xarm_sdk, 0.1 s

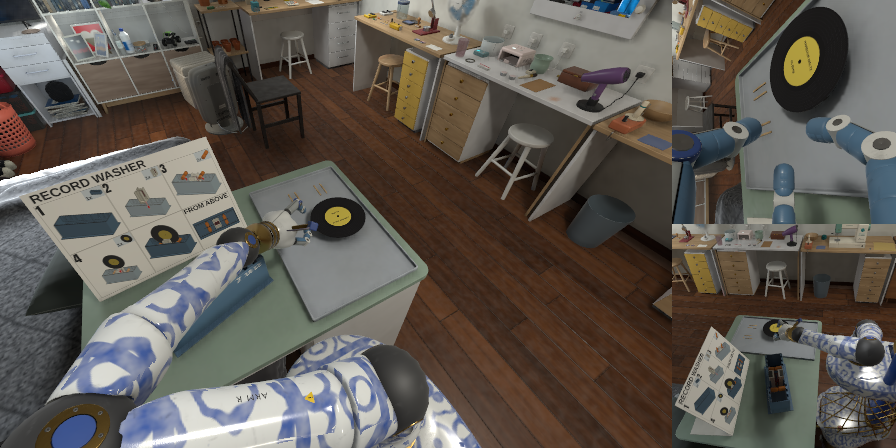R 498 -48 148, 52 -65 -56, -27 50 -83, 41, tips 0 -28 146, 24 14 146, -25 14 146. Base. Camera 8 113 704, 58 -32 -75, -49 -87 0
arm.set_servo_cartesian([497.7, -47.9, 147.6, -124.1, 4.9, -144.7])
arm.set_gripper_position(243)
arm.move_thumb(0.0, -28.4, 146.1)
arm.move_index(24.3, 14.2, 146.4)
arm.move_middle(-24.6, 14.2, 146.4)
base.move(0.0, 0.0, 0.0)

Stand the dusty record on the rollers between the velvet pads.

arm.set_servo_cartesian([483.3, -80.8, 104.3, -113.2, 0.8, -143.7])
arm.move_index(24.8, 13.4, 146.7)
arm.move_middle(-24.7, 14.2, 146.4)
base.move(0.0, -0.2, 0.0)
